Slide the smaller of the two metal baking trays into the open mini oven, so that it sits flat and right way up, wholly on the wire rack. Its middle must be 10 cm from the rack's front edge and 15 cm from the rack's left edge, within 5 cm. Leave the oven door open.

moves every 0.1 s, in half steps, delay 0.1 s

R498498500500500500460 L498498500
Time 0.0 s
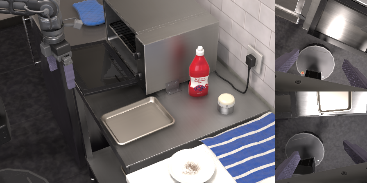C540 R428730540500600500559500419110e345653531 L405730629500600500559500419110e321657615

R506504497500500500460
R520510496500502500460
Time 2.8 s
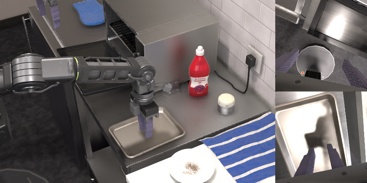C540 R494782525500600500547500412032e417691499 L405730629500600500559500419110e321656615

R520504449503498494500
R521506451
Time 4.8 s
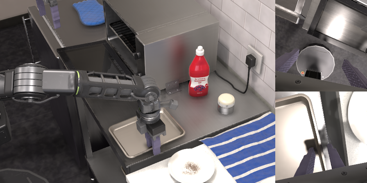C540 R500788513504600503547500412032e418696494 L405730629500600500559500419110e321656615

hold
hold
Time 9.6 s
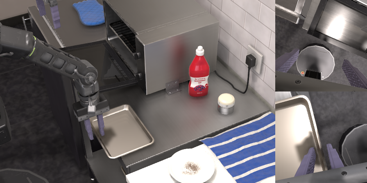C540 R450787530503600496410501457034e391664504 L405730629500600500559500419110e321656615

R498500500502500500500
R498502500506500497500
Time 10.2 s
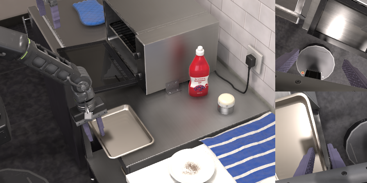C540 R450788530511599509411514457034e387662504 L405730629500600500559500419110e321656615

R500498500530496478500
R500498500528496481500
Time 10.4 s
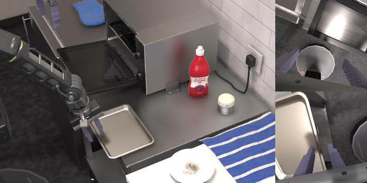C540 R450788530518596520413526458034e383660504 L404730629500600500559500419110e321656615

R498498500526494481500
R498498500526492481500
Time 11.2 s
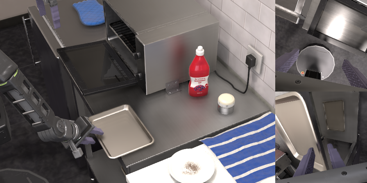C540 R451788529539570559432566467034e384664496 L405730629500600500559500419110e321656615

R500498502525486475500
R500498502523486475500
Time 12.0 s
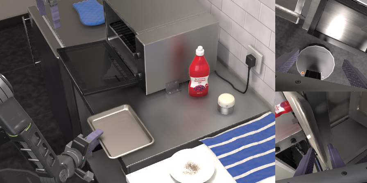C540 R452788530540527587468594485034e396688475 L405730629500600500559500419110e321656615

R504500504517482474500e501574458
R504498504517482472500e497576460
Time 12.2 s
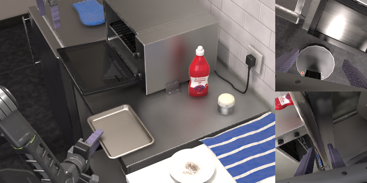C540 R453788530536517592479597490034e398696471 L405730629500600500559500419110e321656615

R506498503515482472500e498574468
R504498504512486479500
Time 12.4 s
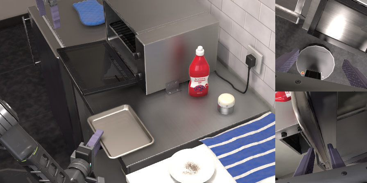C540 R454788530530507595490599495034e398704467 L405730629500600500559500419110e321656615

R502498502506492485500e496538486
R500498502503496492500
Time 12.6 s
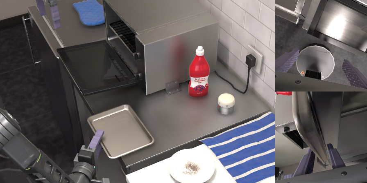C540 R454788531526502597498600499034e398711464 L405730629500600500559500419110e321656615

hold
hold
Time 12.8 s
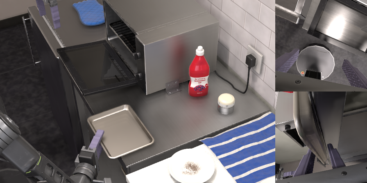C540 R455788531525500597500600500034e397713463 L405730629500600500559500419110e321656615

R498498500500500500466
hold
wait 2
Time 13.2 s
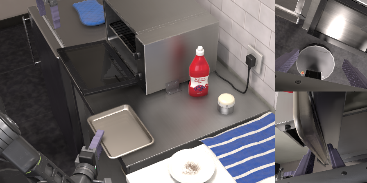C540 R455788531525500597500600500034e398714463 L405730629500600500559500419110e321656615

hold
hold
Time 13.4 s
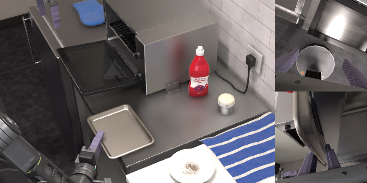C540 R455788531525500597500600500018e398714463 L405730629500600500559500419110e321656615

hold
R498490502
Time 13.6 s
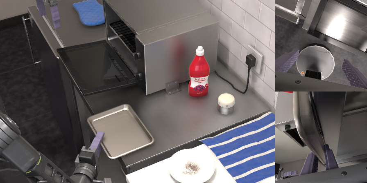C540 R455788531525500597500600500016e398714463 L405730629500600500559500419110e321656615

R498480502e487492493
R494464505e472484487
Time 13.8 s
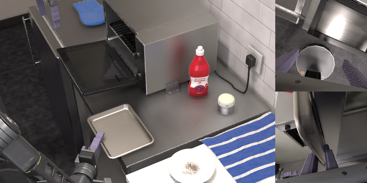C540 R455787531525500597500600500016e397713463 L405730629500600500559500419110e321656615

R491448509e464474486
R485434524502498498500e458464489
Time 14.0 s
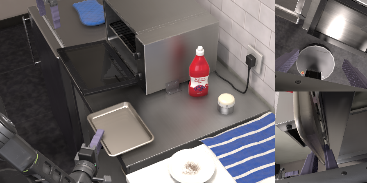C540 R455784531525500597500600500016e394711462 L405730629500600500559500419110e321656615

R477422541502496498500e464450500
R467426560502494500500e477440513
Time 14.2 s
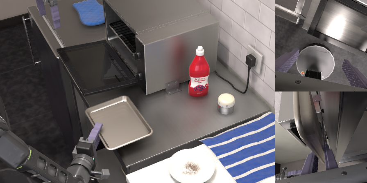C540 R453777533525500597500600500016e390707461 L405730629500600500559500419110e321656615

R460436575500492500500e490444521
R458448585502492498500e499454522
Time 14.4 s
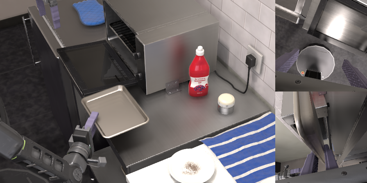C540 R450769540523500597500600500016e387700462 L404730629500600500559500419110e321656615

R456460592502492498500e509462527
R459468595502492500500
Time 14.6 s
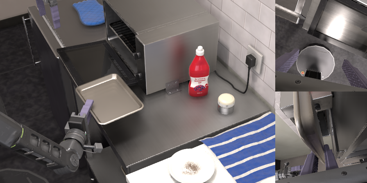C540 R445763549520500598500600500016e387694465 L404730629500600500559500419110e321656615

R461472597500492500500
R463478599500492498500
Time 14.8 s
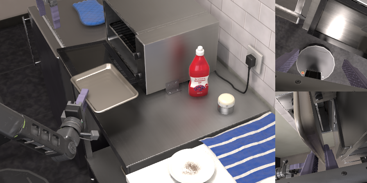C540 R441760560517500599500600500016e388691468 L405730629500600500559500419110e321656615

R465482601500494498500
R472484602500496500500
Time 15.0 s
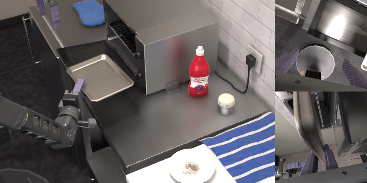C540 R437758571514500599500600500016e390690470 L405730629500600500559500419110e321656615

R476484603
R484486605500502498500
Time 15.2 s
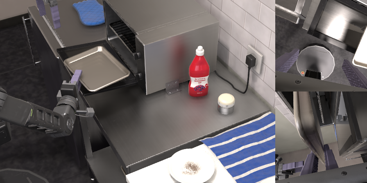C540 R434756582513500599500600500016e394691471 L405730629500600500559500419110e321656615

R490490604500504498500
R498492601502508500500
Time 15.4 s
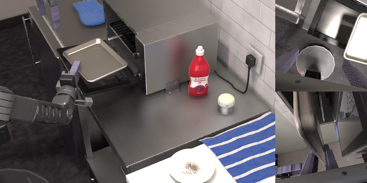C540 R432755594513500599500600500016e398695472 L405730629500600500559500419110e321656615

R503492598502510500500
R506494584500512500500
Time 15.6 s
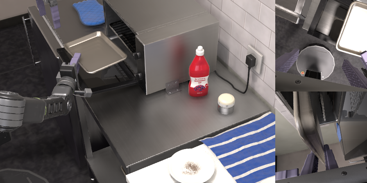C540 R432754605515500599500600500016e405704472 L405730629500600500559500419110e321656615

R508496566498512500500
R507498545500510498500 L496498500
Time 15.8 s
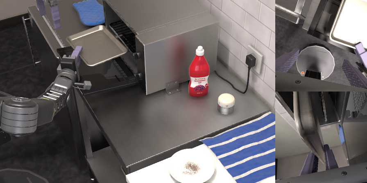C540 R432754615519500598500600501016e411711476 L405730629500600500559500419110e321656615

R505500528500508498500
R504498514
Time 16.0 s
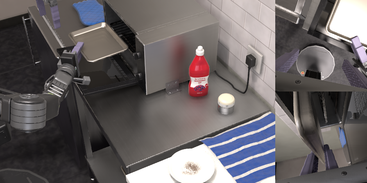C540 R433754620523500597500600500016e416712481 L405730629500600500559500419110e321656615

R500498504
hold
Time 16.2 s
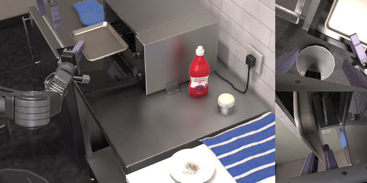C540 R434754622525500597500600500016e417711483 L405730629500600500559500419110e321656615

hold
R507500505
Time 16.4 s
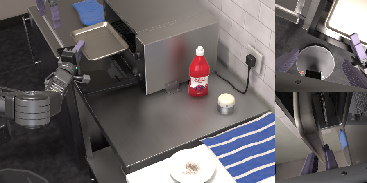C540 R434754622525500597500600500016e417711483 L405730629500600500559500419110e321656615

R519500512500502500500e509512505
R537502520500502502500
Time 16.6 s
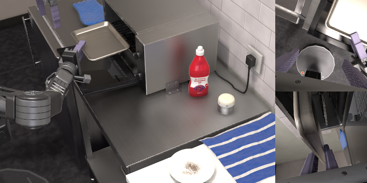C540 R435754623525500597500600500016e417711483 L405730629500600500559500419110e321656615

R549504526498500502500
R558506530e519522522
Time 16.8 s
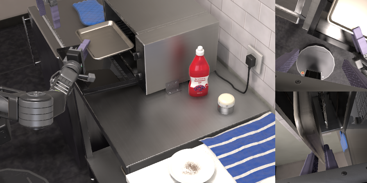C540 R440755625525501597499600500016e419713485 L405730629500600500559500419110e321656615

R560504529e518530520
R562502529e519530522
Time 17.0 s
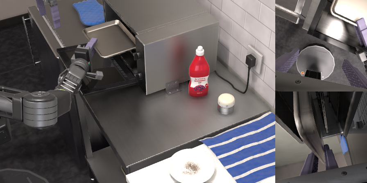C540 R447755629525502597498600499016e421716487 L405730629500600500559500419110e321656615

R560500529e519530528
R560502529e517532524
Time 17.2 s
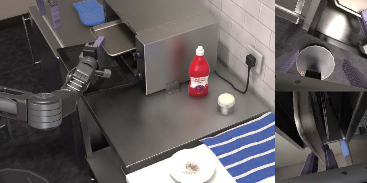C540 R454756632525501597498600499016e423719490 L405730629500600500559500419110e321656615

R557504526
R545508521
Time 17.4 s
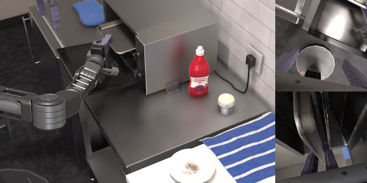C540 R461756636525502597498600499016e425723493 L405730629500600500559500419110e321656615

R530510515
R513514507
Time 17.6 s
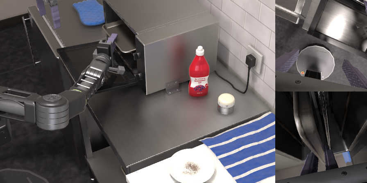C540 R466758638525501597498600499016e426726496 L405730629500600500559500419110e321657615

R500512502
hold
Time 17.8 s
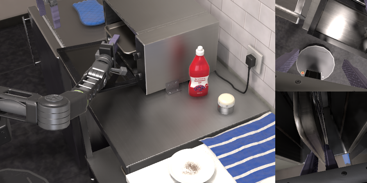C540 R467759638525502597498600499016e427728497 L405730629500600500559500419110e321657615

R498498498500500500500
hold
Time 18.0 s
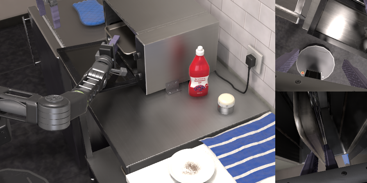C540 R467760638525502597499600499016e427728497 L405730629500600500559500419110e321657615

hold
R496498500500500500518
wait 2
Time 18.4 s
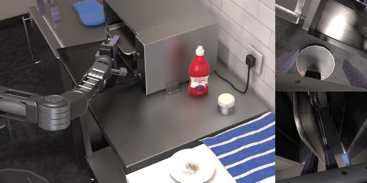C540 R467760638525502597498600499016e427728497 L405730629500600500559500419110e321657615

hold
hold
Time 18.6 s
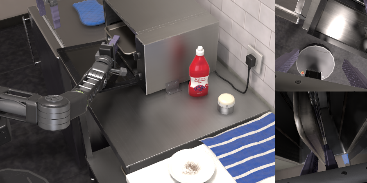C540 R467760638525502597498600499021e427728497 L405730629500600500559500419110e321657615

hold
hold
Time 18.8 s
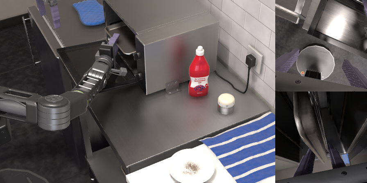C540 R467760638525502597498600499034e427728497 L405730629500600500559500419110e321657615

R487498493500502502500
R474494487498504504500
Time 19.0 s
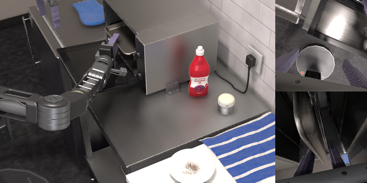C540 R467760638525502597498600499034e427728497 L405730629500600500559500419110e321657615

R461488478497508508500
R455484475495512511500
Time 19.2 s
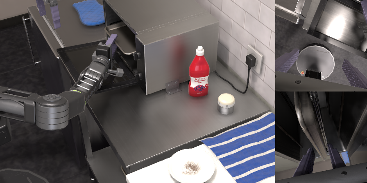C540 R463759636527503596496600498034e426726495 L405730629500600500559500419110e321657615

R472472483493512511500e486414504
R494462497493512509500e489424513
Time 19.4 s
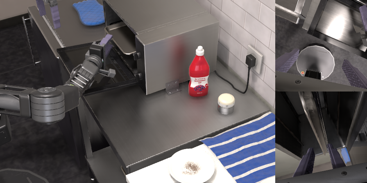C540 R459757633532506595491600496034e425718494 L405730629500600500559500419110e321657615

R509472507494508505500
R518488512
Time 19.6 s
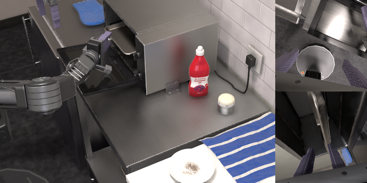C540 R459753633535510593488599494034e423709495 L405730629500600500559500419110e321656615

R528498513
R530498515
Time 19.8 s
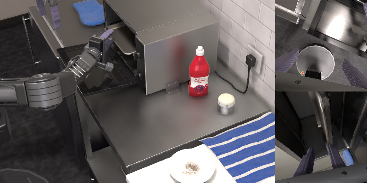C540 R462753635536510593488599494034e424707497 L405730629500600500559500419110e321656615

R534498516
R536498518e512526513
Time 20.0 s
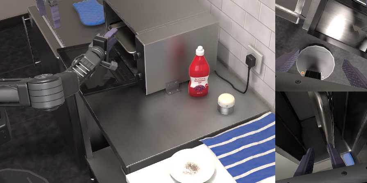C540 R466753636536510593488599494034e425709498 L405730629500600500559500419110e321656615

R534498518e512528513
R530498515e510522513
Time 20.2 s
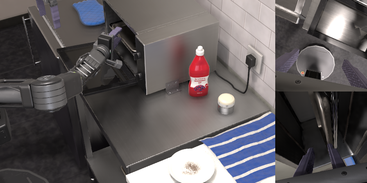C540 R470753638536510593488599494034e426711500 L405730629500600500559500419110e321656615

R523498511
R515498508
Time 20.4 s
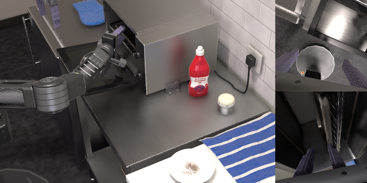C540 R474753640536510593488599494034e427714501 L405730629500600500559500419110e321656615

R507498505
hold
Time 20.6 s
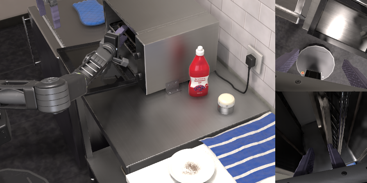C540 R475753641536510593488599494034e428715502 L405730629500600500559500419110e321656615

hold
hold
R489494489
